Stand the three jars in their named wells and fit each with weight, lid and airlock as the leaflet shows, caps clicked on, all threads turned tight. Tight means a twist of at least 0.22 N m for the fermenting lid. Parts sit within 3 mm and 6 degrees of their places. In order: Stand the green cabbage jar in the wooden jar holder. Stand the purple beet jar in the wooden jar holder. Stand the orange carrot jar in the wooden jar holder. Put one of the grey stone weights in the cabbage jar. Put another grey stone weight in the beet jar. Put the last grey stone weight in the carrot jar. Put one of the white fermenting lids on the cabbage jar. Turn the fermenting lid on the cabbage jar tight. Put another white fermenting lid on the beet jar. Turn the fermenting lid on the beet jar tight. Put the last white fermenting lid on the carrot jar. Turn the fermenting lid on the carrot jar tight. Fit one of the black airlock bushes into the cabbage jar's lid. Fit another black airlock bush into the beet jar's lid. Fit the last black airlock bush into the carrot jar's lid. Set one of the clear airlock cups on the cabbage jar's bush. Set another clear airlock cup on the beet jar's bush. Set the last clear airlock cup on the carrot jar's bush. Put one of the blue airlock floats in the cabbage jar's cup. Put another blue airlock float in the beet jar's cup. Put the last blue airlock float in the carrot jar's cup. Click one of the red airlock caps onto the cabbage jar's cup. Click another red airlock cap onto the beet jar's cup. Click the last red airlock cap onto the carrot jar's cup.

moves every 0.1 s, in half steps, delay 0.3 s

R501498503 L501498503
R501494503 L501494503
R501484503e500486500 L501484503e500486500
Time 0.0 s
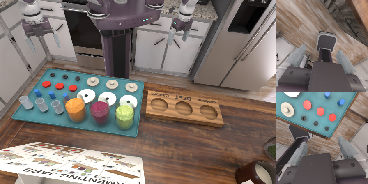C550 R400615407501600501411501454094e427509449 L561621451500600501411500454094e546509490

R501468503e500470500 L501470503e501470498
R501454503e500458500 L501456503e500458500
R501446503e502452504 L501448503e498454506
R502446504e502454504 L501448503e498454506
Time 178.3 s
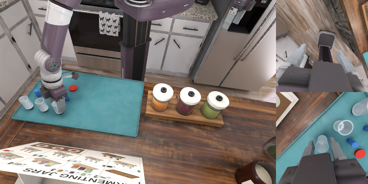C550 R421648350489598487422499563036e455538392 L620588444500600501423500437094e596478480

hold
R502494504
R502486504
R503472502
R506460502
R518456505500496500500
R533458505499492497500
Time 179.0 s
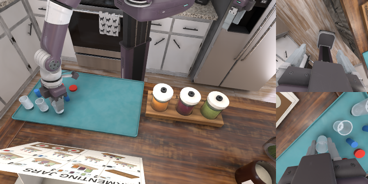C550 R421647349488598487422499563033e456537393 L619588443500600501423500437094e596478480

R553462503501488498500
R569462504500484500500
R590464504500478500500
R607462505501474498500
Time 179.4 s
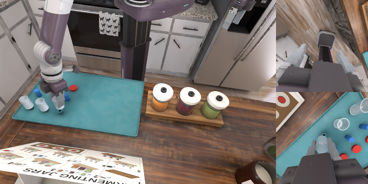C550 R424639350489598486420500560033e458528393 L620588444500600501423500437094e596478480

R620462507501472498500
R624462507501470498500
R627464506501470498500
R630464506501470498500
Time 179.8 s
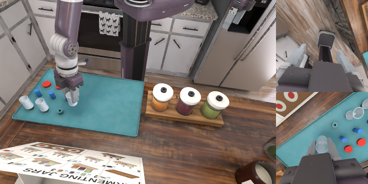C550 R442632350491598484412499548033e467517393 L620588443500600501423500437094e596478480

R630464506499468497500
R630462506499468497500
R629462508501470498500
R629462508501470498500
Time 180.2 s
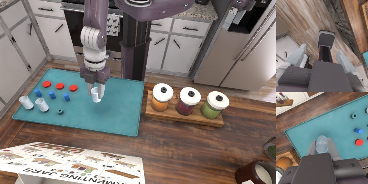C550 R468624351494598483404499529033e482507393 L620588443500600501423500437094e596478480

R630464509501468498500
R632464507499468497500
R630464509499470497500
R629468508501470498500
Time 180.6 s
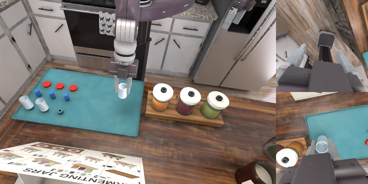C550 R494617351497598482400499507033e498499396 L620588443500600501423500437094e596478480

R630476506501468498500
R630484506501468498500
R630492509499470497500
R630494509499470497500
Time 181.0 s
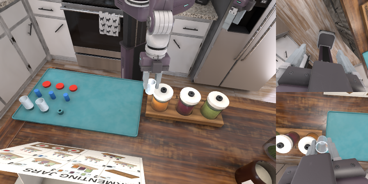C550 R520610352501598482401499485033e512494400 L620588443500600501423500437094e595478480

R630498509499468497500
R629498508501468498500
R626500508501470498500
R624500507499470497500
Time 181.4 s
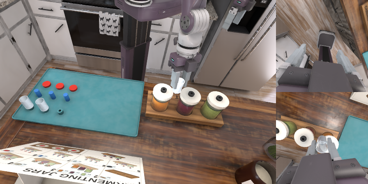C550 R547608353505598483407499464033e526496402 L620588443500600501423500437094e595478481

R614500508499472497500
R600502508499476497500
R579504506499480497500
R562506504499484497500
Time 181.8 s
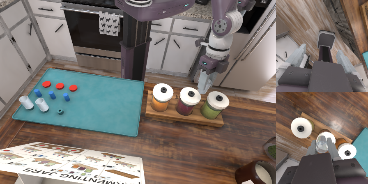C550 R573608354508599485417499445033e539501402 L620588444500600501423500437094e595478481

R542508501499490497500
R523510501
R512508500498498499500
R502506501500498500500
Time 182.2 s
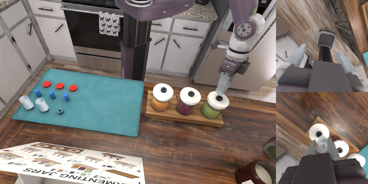C550 R590609355511598487426499433033e548508402 L620588444500600501423500437094e595477481

hold
hold
hold
hold
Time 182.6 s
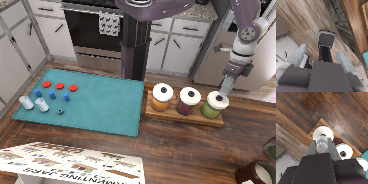C550 R594612355512598487427500431033e550511402 L620588444500600501423500437094e595477481

hold
hold
hold
R496498502
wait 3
R499500502
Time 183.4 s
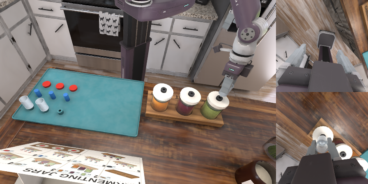C550 R593612355512598487427500431033e550511402 L620588444500600501423500437094e595478481

R498506499
R498510499
R499510502
R498510503
R498510503
R499510502
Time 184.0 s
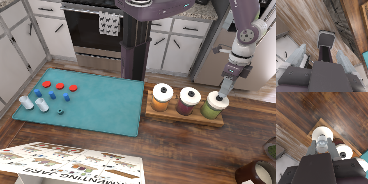C550 R593613355512598487427500431033e550512401 L620588444500600501423500437094e595478481

R499508502
R499510502
R498510503
R499510502
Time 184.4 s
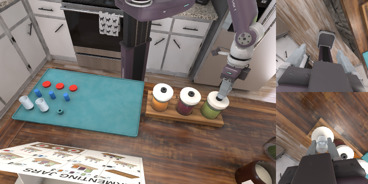C550 R593616355512598487427500431033e550513401 L620588444500600501423500437094e595478481

R499508502
R497506501
R499498502
hold
